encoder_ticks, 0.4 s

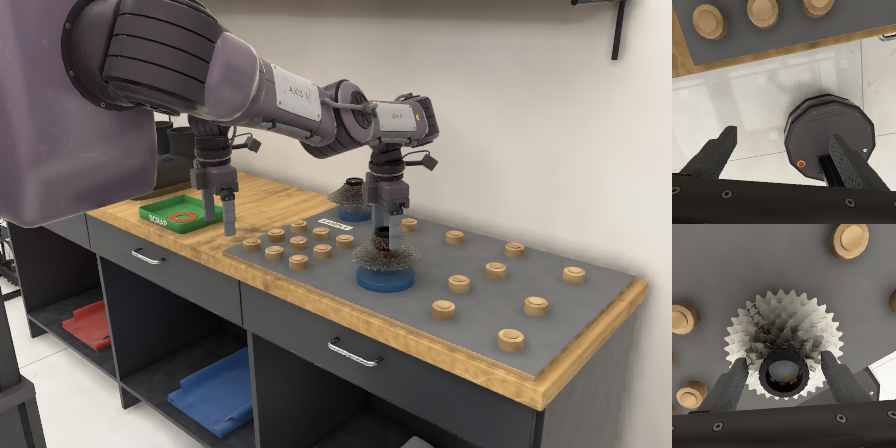R joints 65 -1 -25 20 -71 -67 -66, 643 -104 888, 0 0 -100, -54 -84 0, 73. L joints 89 40 -106 104 -74 -5 135, 445 161 919, 0 0 -100, -33 -94 0, 93. Torso joints 794. Base. Camera -314 -757 1355, 72 59 -36, 63 -78 -2
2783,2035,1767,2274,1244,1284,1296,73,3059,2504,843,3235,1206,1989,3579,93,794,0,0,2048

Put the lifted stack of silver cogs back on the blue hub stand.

2781,2034,1764,2272,1254,1288,1287,63,3059,2504,843,3235,1206,1989,3579,93,794,0,0,2048
